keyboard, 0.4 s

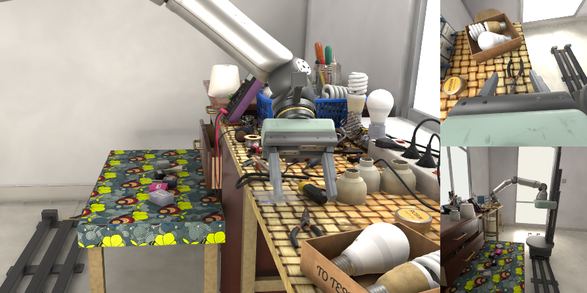R 128 252 638, 2 64 -77, -100 0 -3, 68. Base. Camera 1005, 0 28 96, 100 -1 0

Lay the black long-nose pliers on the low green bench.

> a3 f20 s36
